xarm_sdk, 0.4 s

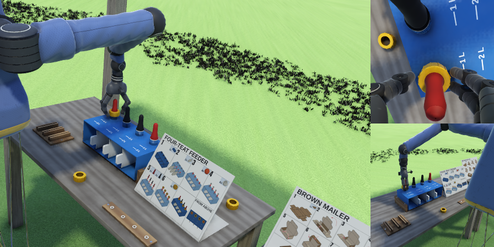R 823 7 187, 0 0 -100, -87 49 0, 65, tips 0 -44 177, 15 43 178, -15 43 178. Base. Camera -664 -1280 1093, 79 45 -43, 55 -83 14
arm.set_servo_cartesian([823.2, 6.7, 186.6, -179.8, -0.2, -119.1])
arm.set_gripper_position(363)
arm.move_thumb(0.0, -44.3, 176.6)
arm.move_index(15.2, 43.2, 178.1)
arm.move_middle(-15.2, 43.5, 178.1)
base.move(0.0, 0.0, 0.0)

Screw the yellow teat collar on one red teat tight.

arm.set_servo_cartesian([822.6, 10.4, 187.2, -179.6, 0.0, -70.7])
arm.set_gripper_position(366)
arm.move_thumb(0.0, -45.0, 176.6)
arm.move_index(15.2, 43.3, 178.1)
arm.move_middle(-15.2, 44.1, 178.1)
base.move(0.0, -0.1, 0.0)
